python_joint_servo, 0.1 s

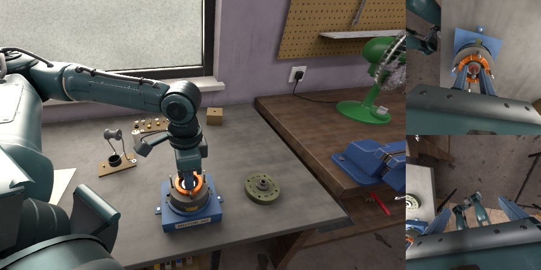R joints 109 65 -84 122 -71 105 -98, 351 -261 233, 1 0 -100, -37 -93 0, 110. L joints 111 66 -109 135 96 -84 23, 320 237 117, 0 0 -100, 70 71 0, 27. Torso joints 384. Base. Camera 101 48 475, 66 44 -61, 55 -83 0
right.servo_j([1.897, 1.137, -1.467, 2.136, -1.238, 1.826, -1.709])
right.gripper.move(0.110)
left.servo_j([1.940, 1.152, -1.910, 2.354, 1.678, -1.466, 0.393])
left.gripper.move(0.027)
torso.move(0.384)
base.move(0.000, 0.000, 0.000)

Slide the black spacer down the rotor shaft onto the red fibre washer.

left.servo_j([2.004, 1.163, -1.849, 2.324, 1.780, -1.552, 0.340])
left.gripper.move(0.038)
